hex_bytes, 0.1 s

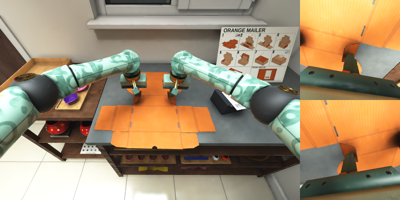R 109 472 462, -5 98 17, -100 -5 1, 0. L -66 471 466, 5 98 17, -100 5 1, 0. Base. Head 2 48. Camera 1289, 0 74 67, 100 0 0

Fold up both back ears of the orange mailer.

81B84279279685F6B7E408AB80C75D7FC8AA954FFF800800800800800
